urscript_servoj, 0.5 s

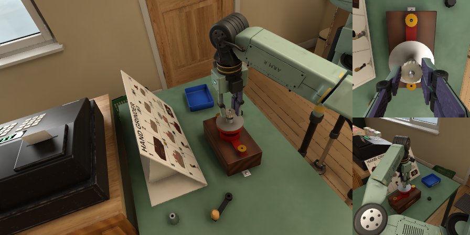R joints -42 116 64 105 57 105 27, 609 -133 194, 0 0 -100, -98 19 0, 31. Torso joints 556. Base. Camera 915 273 672, -23 -69 -69, -87 46 -17
servoj([-0.7268, 2.0195, 1.1204, 1.8290, 1.0005, 1.8396, 0.4771])
rq_move(189)
set_torso([0.556])
set_base([0.000, 0.000, 0.0000])

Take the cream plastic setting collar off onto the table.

servoj([-0.5823, 2.0902, 1.1562, 1.6798, 0.9807, 1.8672, 0.4630])
rq_move(255)
